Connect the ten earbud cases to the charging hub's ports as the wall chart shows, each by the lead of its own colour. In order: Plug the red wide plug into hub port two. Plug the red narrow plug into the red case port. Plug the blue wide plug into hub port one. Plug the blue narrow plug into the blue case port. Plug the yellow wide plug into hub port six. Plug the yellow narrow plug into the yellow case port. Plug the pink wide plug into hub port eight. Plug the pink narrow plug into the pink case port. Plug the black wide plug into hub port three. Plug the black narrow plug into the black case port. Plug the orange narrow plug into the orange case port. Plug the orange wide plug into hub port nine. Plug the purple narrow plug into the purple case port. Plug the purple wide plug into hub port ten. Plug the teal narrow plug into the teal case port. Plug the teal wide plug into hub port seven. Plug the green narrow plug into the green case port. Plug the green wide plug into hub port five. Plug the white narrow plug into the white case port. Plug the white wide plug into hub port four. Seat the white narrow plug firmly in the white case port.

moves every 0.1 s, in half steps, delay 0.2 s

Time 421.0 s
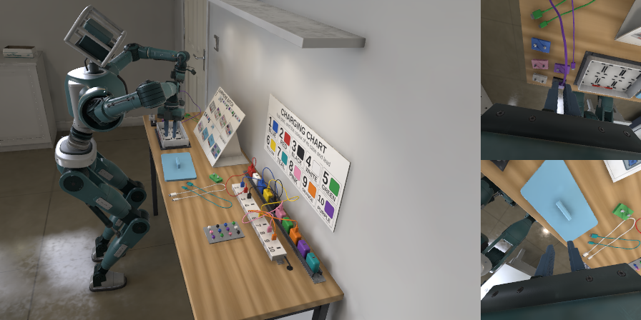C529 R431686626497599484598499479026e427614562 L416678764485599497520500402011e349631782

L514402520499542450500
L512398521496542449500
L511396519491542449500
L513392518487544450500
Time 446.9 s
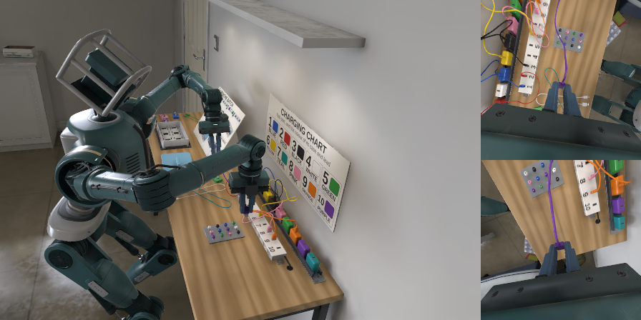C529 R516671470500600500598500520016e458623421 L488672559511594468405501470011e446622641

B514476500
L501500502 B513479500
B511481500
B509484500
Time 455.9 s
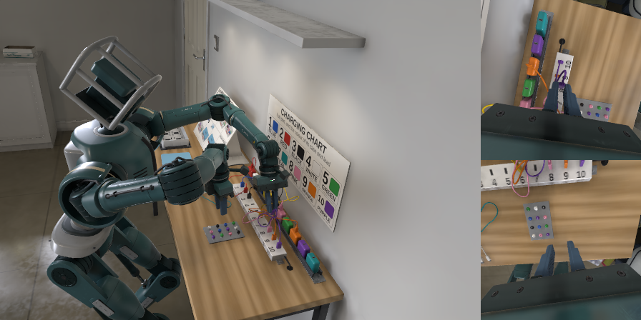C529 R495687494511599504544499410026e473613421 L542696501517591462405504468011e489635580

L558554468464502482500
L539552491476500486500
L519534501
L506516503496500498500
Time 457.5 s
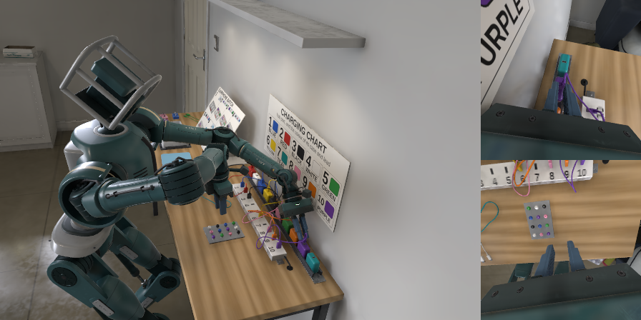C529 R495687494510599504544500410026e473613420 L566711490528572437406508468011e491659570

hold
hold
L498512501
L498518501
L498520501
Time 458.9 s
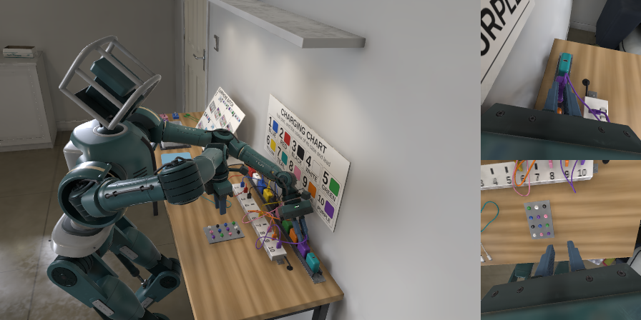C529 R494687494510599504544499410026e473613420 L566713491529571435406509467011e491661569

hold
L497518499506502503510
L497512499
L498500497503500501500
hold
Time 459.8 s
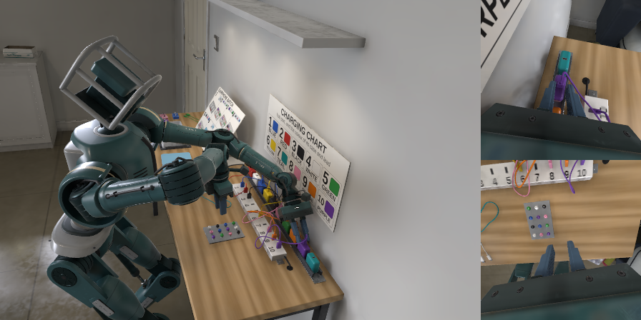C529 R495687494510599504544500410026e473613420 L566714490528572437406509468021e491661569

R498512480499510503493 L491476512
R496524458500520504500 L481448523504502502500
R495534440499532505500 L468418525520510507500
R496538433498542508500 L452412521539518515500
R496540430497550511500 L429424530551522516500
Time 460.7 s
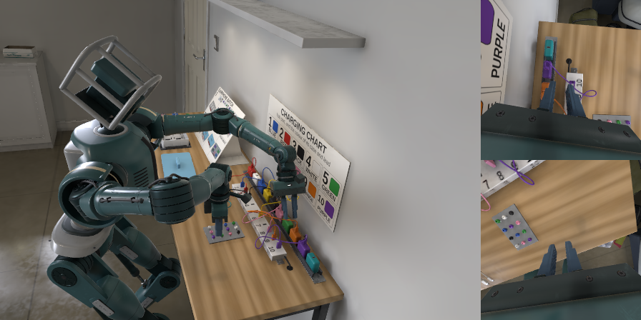C529 R494698474502600500502500400019e468619406 L548694502511593466401507487021e490636576

L394510580545518506500e478450538
L396514579540518505500e477456539
L399518580534516503500e477464539
L400522579532514502500
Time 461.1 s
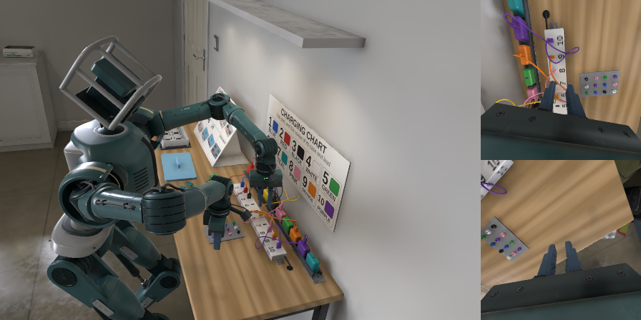C529 R493701468500600500492500400019e466620403 L526695518505600496400505502021e485626585

R500500500 L404522577529512502500
L413520569522508501500
L428516556514506501500
L456510532
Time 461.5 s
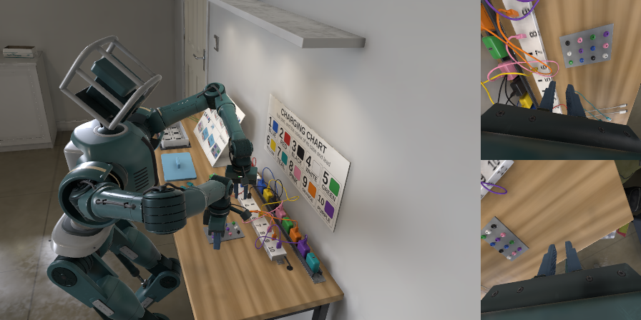C529 R493701468500600500492500400019e466620403 L506699534505598517401503513021e480621594

L484504512
hold
hold
B498502500
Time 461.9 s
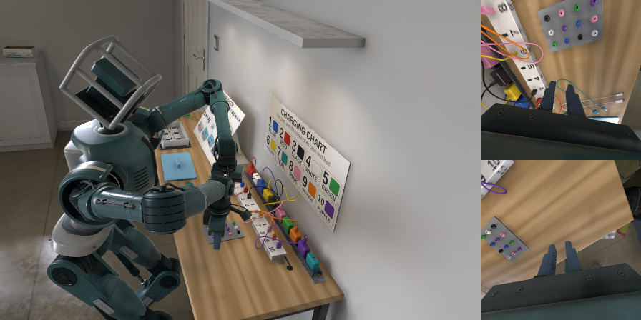C529 R493701468500600500492500400019e466620403 L499701540506598521401503515021e479621597

B494506500
B487513500
B480520500
B473526500
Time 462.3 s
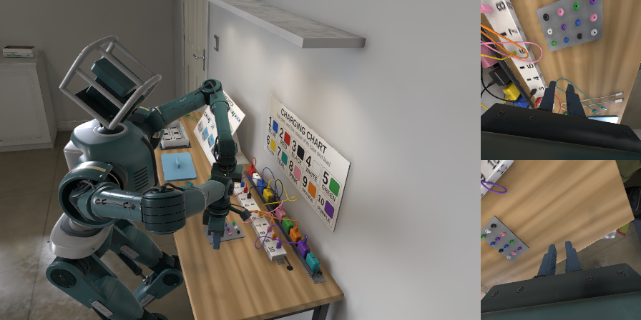C529 R492701469500600500492500400019e463620406 L498701541505598521401502515021e477621599

B469530500
B466533500
B464535500
B463535500
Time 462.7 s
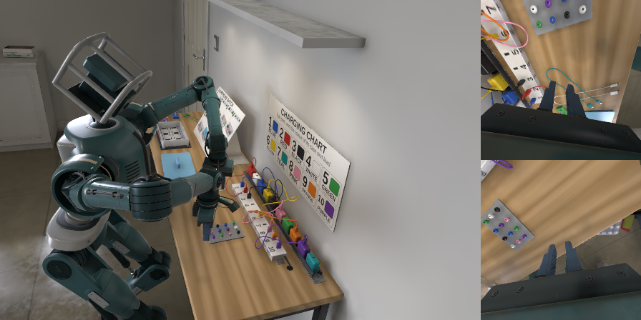C529 R481701481500600500492500400019e452620418 L486701553505598521401502515021e465621612

B464534500
B467532500
B471529500
B476523500
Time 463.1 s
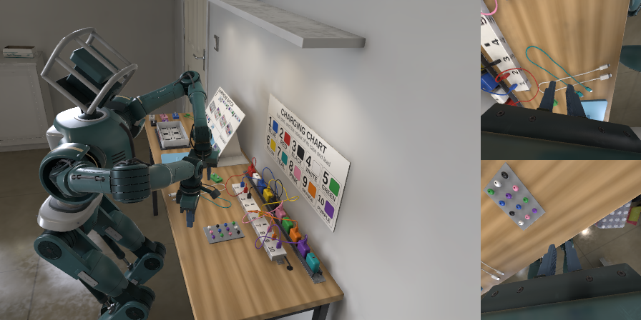C529 R466701496500600500492500400019e437620433 L472701568505598521401502515021e450621627

B482517500
B489511499
hold
hold
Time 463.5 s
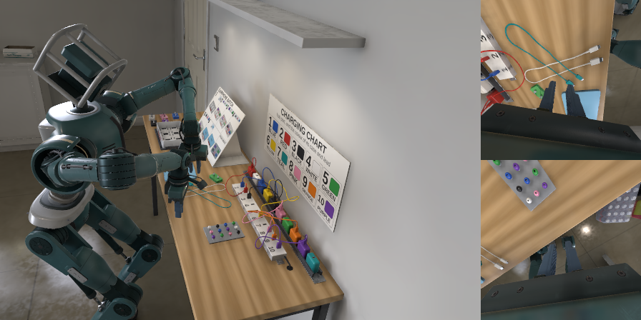C529 R457701506500600500492500400019e429620441 L463701577505598521401502515021e443621635

hold
hold
hold
R498500532501502502500 L493492523498502501503
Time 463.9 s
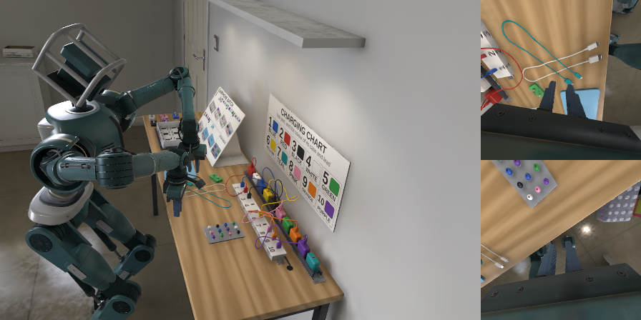C529 R457701506500600500492500400019e429620441 L463701578505598521401502515021e443621635

R496500565500504504500 L486482548496504500500
R492498602499510510500 L478474573489506502500
R492498621502516515500 L473470588486510504500
R492502630504520519500 L471468593485512506500
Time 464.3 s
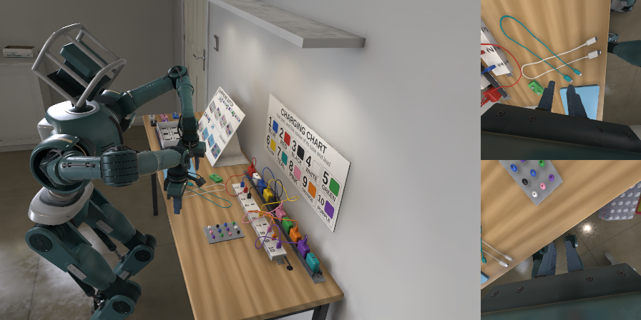C529 R456701515498600500489500401019e436620451 L461698584505598518401502517024e436621646

R492504632506522522500e545520608 L471468593485512506500
R492506632507524524500 L472468591485512506500
R493508634508528525500 L470468592487512505500
R493514634512530528500 L475472580491508505500
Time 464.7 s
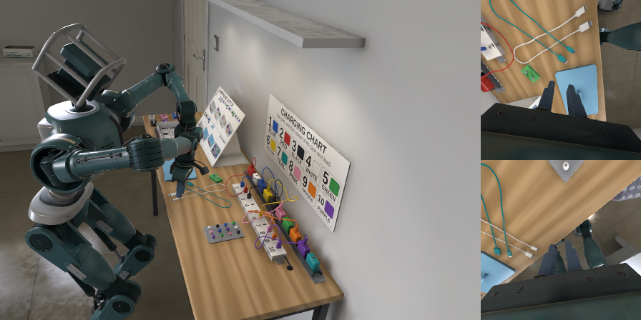C529 R455702542484599504475500403019e446624474 L455692603503600507403501525024e415629667

R493522631513530530500 L480480560495506503500
R496534628514532529500 L490488534
R496544620515532526500
R497556590514526520500
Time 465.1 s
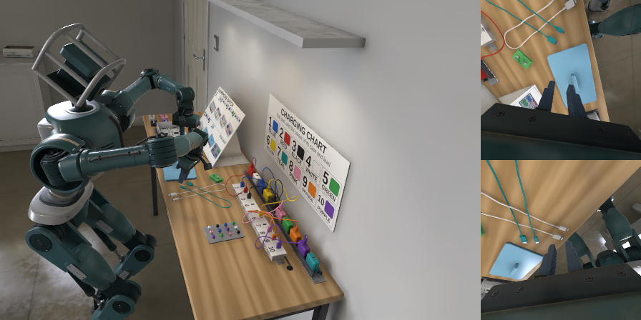C529 R453705570466593516456499410019e450636494 L450687618501600500405501530024e400637675

R498560557510516513500
R501542525 L500500500
R502522508
hold
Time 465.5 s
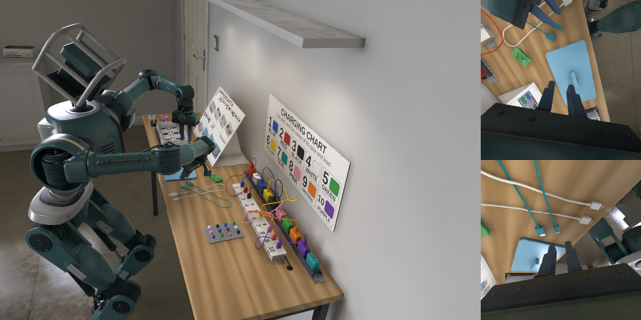C529 R452716586457586529442499418019e449649504 L450686618500600500405500530024e400637675

hold
hold
hold
hold
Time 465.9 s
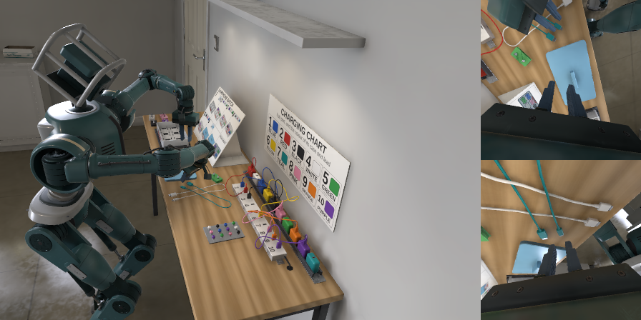C529 R452718587458586529442500418019e449649504 L450686618500600500405500530024e400637675

R501500497
hold
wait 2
R498510501511498515500
R496522500521494527500
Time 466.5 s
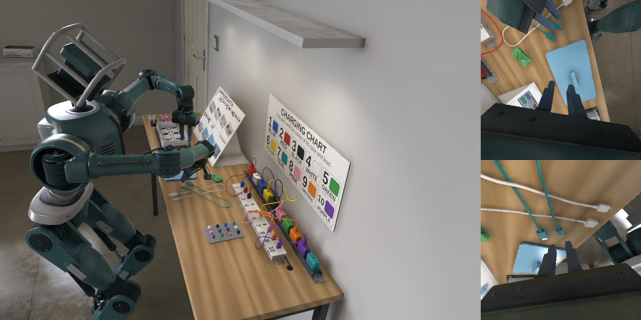C529 R452718586458586529442500418019e449649503 L450686618500600500405500530024e400637675

R496530498523494531500
R496528500517494525500
R497528499511496515500
R498524501
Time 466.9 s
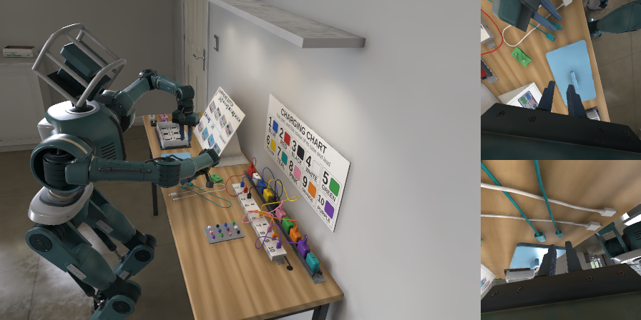C529 R452722586443573538445500416019e448662503 L450686618500600500405500530024e400637675

R500520500501500502500
R498516501
R500510500
hold
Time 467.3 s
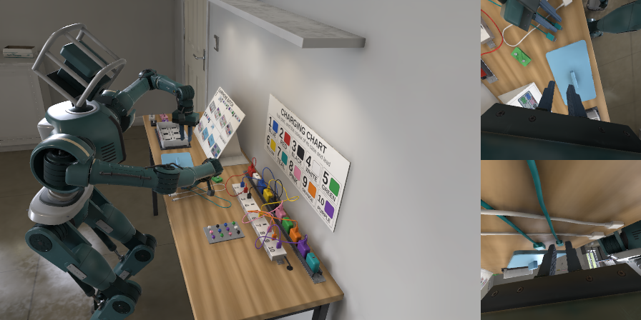C529 R451727586439569539446500416019e447666504 L450686618500600500405500530024e400637675

hold
R500502500499500498481
hold
hold
R501500502
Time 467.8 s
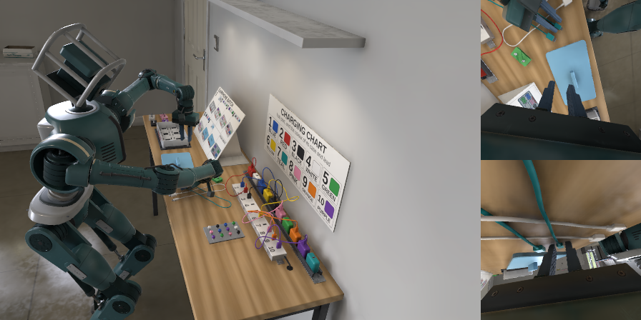C529 R451727586439569539446500416013e447666504 L450686618500600500405500530024e400637675

hold
hold
hold
hold
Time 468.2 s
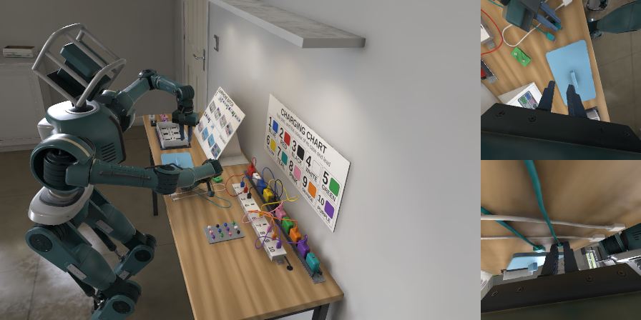C529 R451727586439570539446500416011e447666504 L450686618500600500405500530024e400637675

R502470496
R507436492499498498500
R514404485492488486500
R521388476484476472500
R526380469482468462500
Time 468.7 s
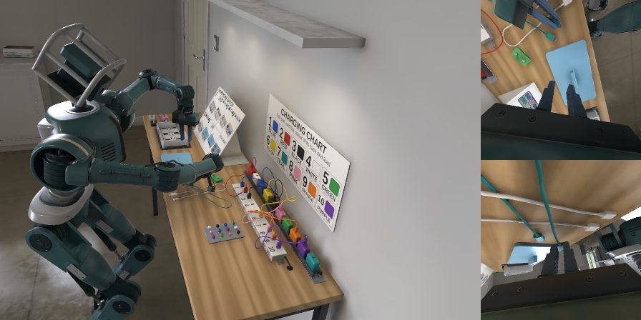C529 R453716585441573535449501414011e449658502 L450686618500600500405500530024e400637675

R528382465482464457500
R531384461483462452500
R534384459484460449500
R537382456489460449500
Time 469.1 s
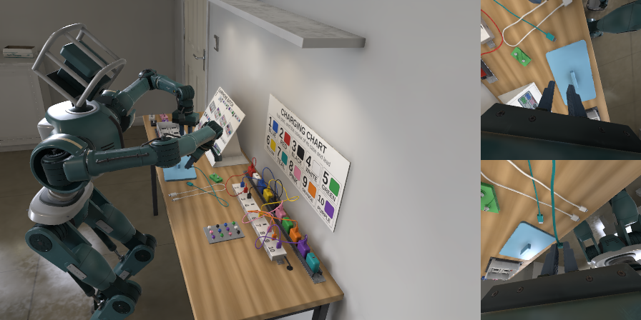C529 R459691578461591513472501404011e448634503 L450686618500600500405500530024e400637675

R538384454493460448500
R539384456498460445500
R536384458501460446500e459412450
R533380462506460448500e458420439 Le497494499
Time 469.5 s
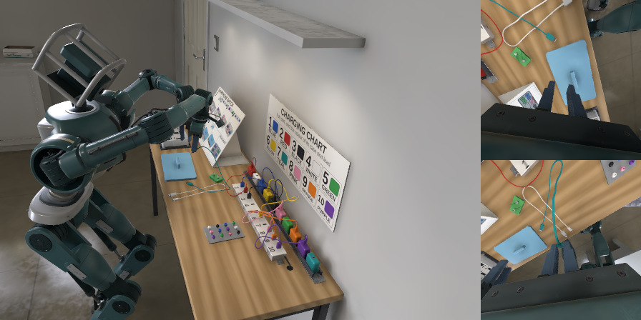C529 R466666568497600501501501400011e441613498 L450686618500600500405500530024e400637675

R531376466509460448500 L499494494
R527374470513462451500 L499462463
R524372474515464454500 L497432432498500501500
R524370477516468460500 L498426425
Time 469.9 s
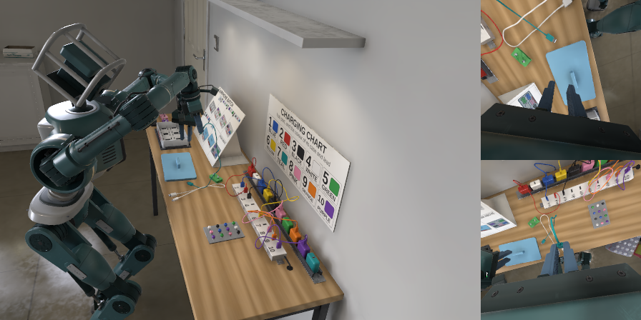C529 R473640561532594511530501405011e433599484 L449683616500600500405500530024e402634674

R519370482517472465500 L498442441
R515368489515476470500 L498468469
R511370491512482477500
R507388496507490489500
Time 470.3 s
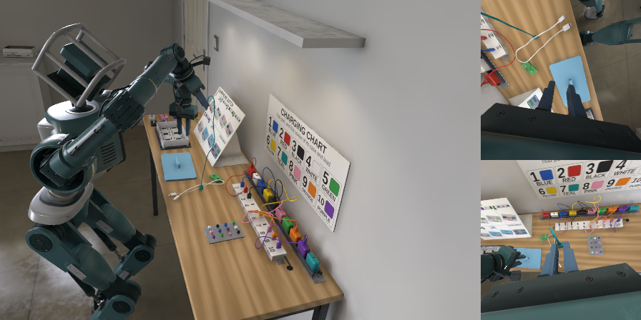C529 R477613557551581530550500413011e427594474 L449671604500600500405500530024e410624668

R504416500
R503452501
R500478500
hold
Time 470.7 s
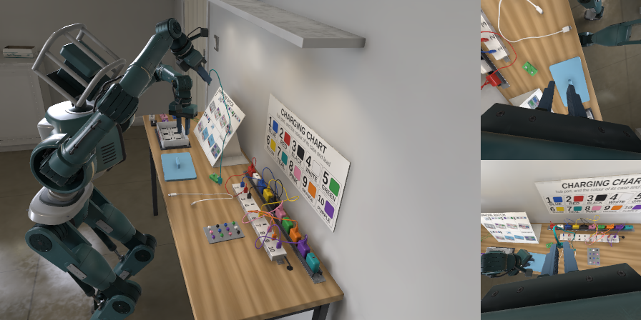C529 R477594557554577535554500416011e424590477 L449671604500600499405500530024e410624668

hold
hold
hold
hold
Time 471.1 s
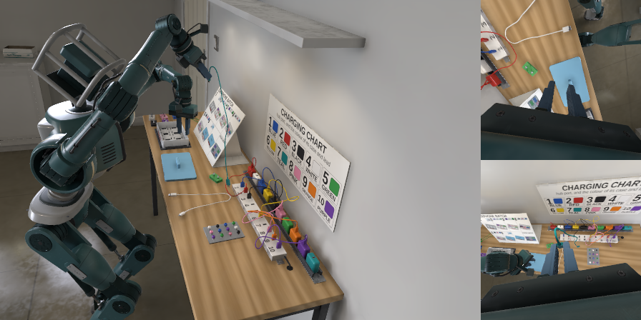C529 R477593557554577535554500416011e423590478 L449671604500600499405500530024e410624668

R500502500
hold
hold
hold
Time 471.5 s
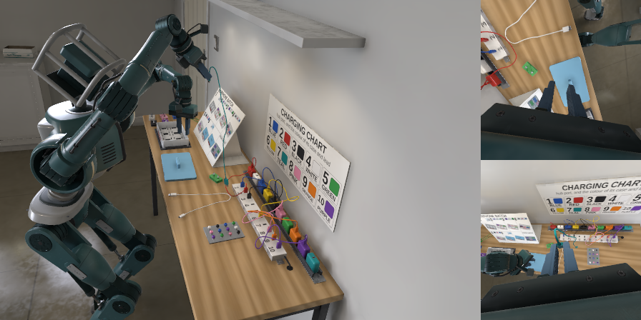C529 R477594557554577535554500416011e424590478 L449671604500600499405500530024e410624668

hold
hold
hold
hold
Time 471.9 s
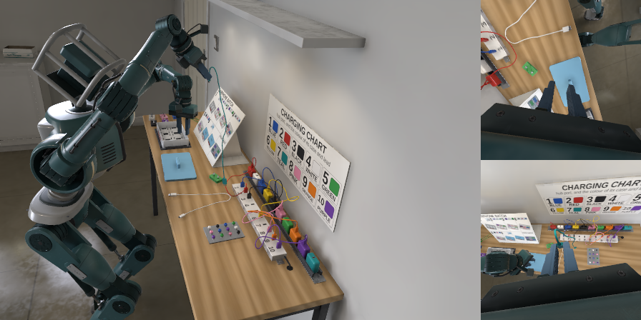C529 R477594557554577535554501416011e424590478 L449671604500600499405500530024e410624668

hold
hold
hold
hold
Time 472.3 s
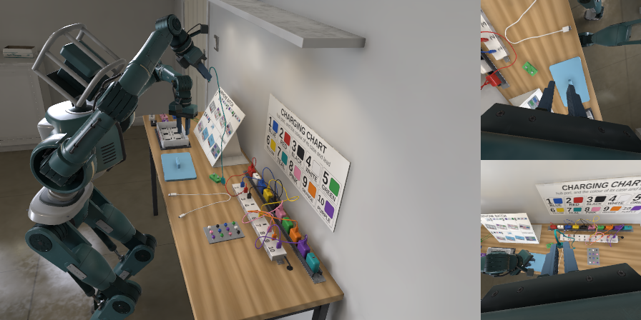C529 R477594557554577535554501416011e424590478 L449671604500600499405500530024e410624668

hold
hold
hold
hold
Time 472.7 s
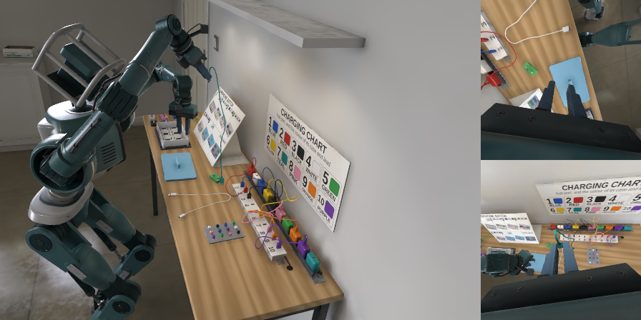C529 R477594557554577535554501416011e424590478 L449671604500600499405500530024e410624668

hold
hold
hold
hold
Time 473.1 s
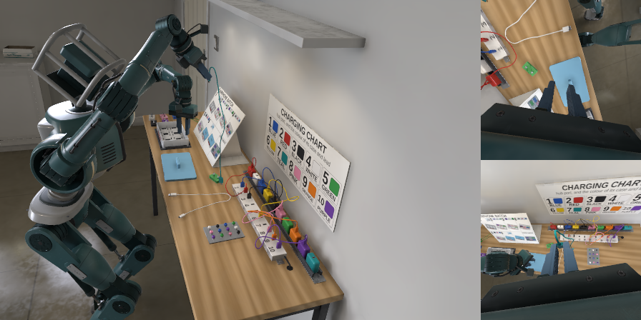C529 R477594557554577535554501416011e424590478 L449671604500600499405500530024e410624668

hold
hold
hold
hold
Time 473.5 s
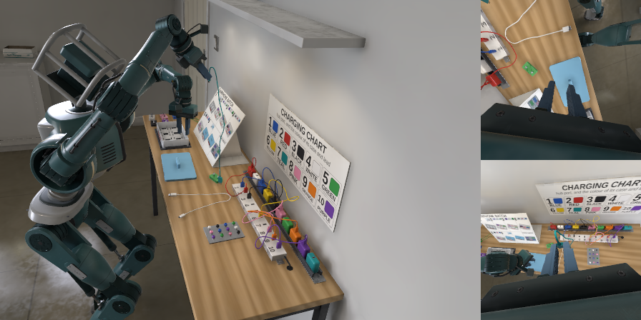C529 R477594557554577535554501416011e424590478 L449671604500600499405500530024e410624668

hold
hold
hold
hold
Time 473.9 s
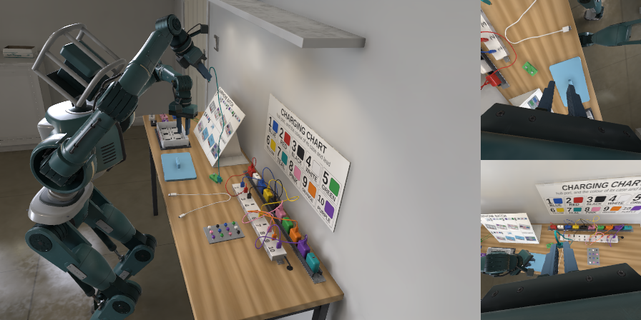C529 R477594557554577535554501416011e424590478 L449671604500600499405500530024e410624668

hold
hold
hold
hold
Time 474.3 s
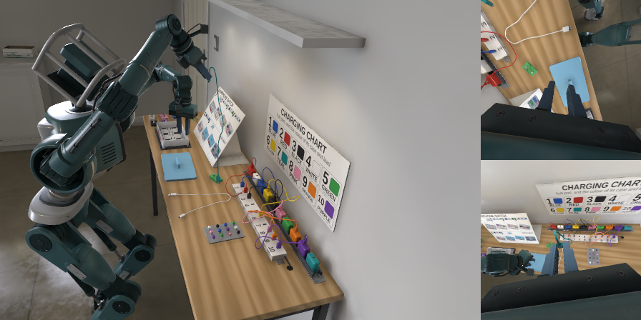C529 R477594557554577535554501416011e424590478 L449671604500600499405500530024e410624668

hold
hold
hold
hold
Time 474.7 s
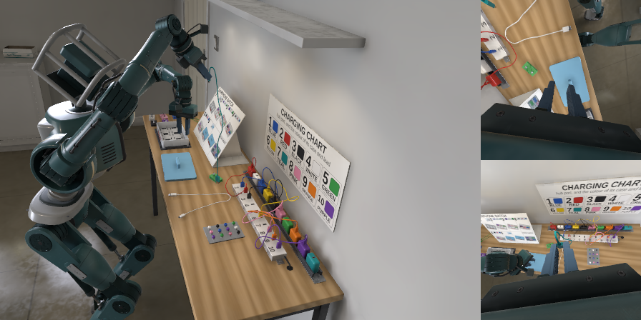C529 R477594557554577535554501416011e424590478 L449671604500600499405500530024e410624668

hold
hold
hold
hold
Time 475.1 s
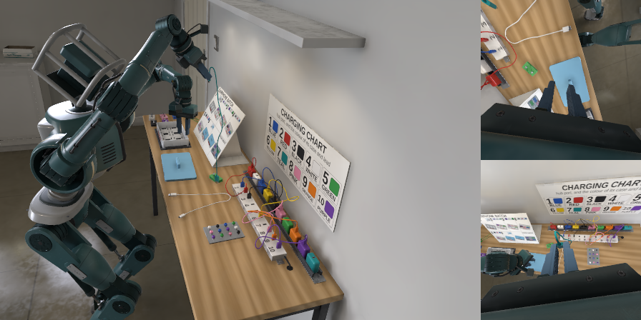C529 R477594557554577535554501416011e424590478 L449671604500600499405500530024e410624668

hold
hold
hold
hold
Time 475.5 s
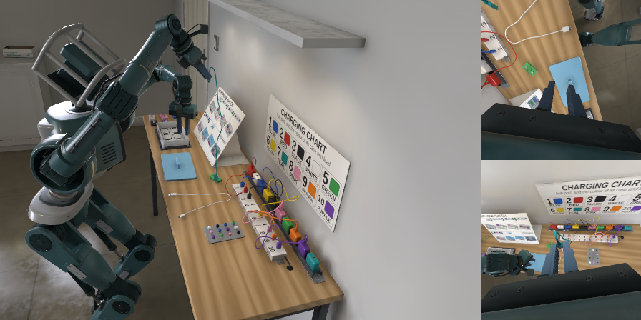C529 R477594557554577535554501416011e424590478 L449671604500600499405500530024e410624668

hold
hold
hold
hold
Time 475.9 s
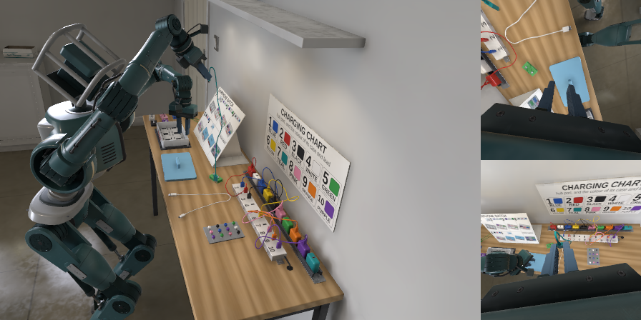C529 R477594557554577535554501416011e424590478 L449671604500600499405500530024e410624668

hold
hold
hold
hold
hold
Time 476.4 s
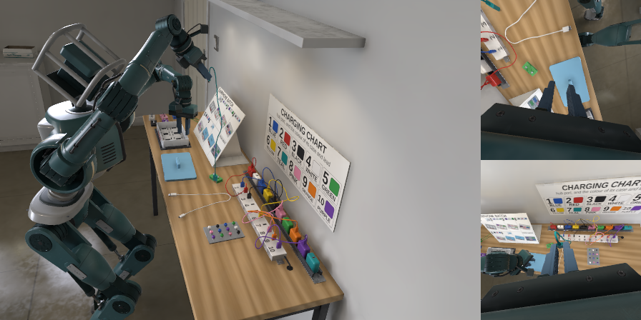C529 R477594557554577535554501416011e424590478 L449671604500600499405500530024e410624668

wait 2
R489504502502498499500
R479508503501494497500
R471508503499492498500
R471508503498490501500
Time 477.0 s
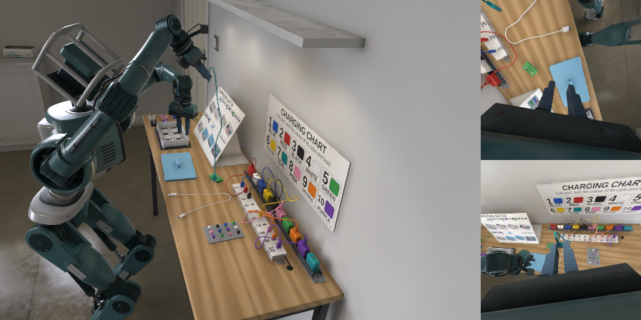C529 R476594557554576536555501416011e423590476 L449671604500600499405500530024e410624668

R471510503500488500500
R471510503500488500500
R471510503500488500500
R471510505500488500500e495500484
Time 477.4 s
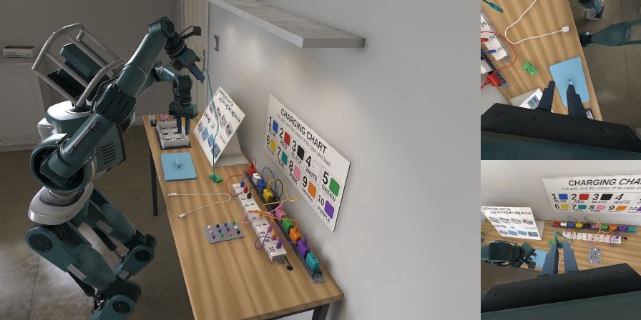C529 R470596557552576539561500421011e423591472 L449671604500600499405500530024e410624668

R473510504500488500500
R471508503500488500500
R471510503501490502500
R473518502499492503500
